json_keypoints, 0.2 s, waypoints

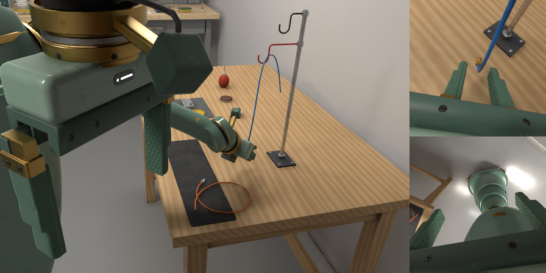R 344 52 444, 0 0 -100, 0 -100 0, 110. L 168 750 60, 8 77 -64, 99 -11 -1, 33. Base. Camera 528 -113 635, -44 75 -49, 85 52 4
{"right": {"points": [344.1, 52.0, 563.9, 344.0, 117.0, 443.9, 344.0, -13.0, 443.9]}, "left": {"points": [158.5, 658.4, 136.0, 194.2, 747.7, 59.5, 141.4, 753.3, 59.9]}, "base": [0.0, 0.0, 0.000]}

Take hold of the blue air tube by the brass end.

{"right": {"points": [344.4, 51.8, 563.6, 344.2, 116.8, 443.6, 344.3, -13.2, 443.6]}, "left": {"points": [160.7, 678.0, 124.5, 196.3, 767.0, 47.5, 143.5, 772.5, 47.7]}}
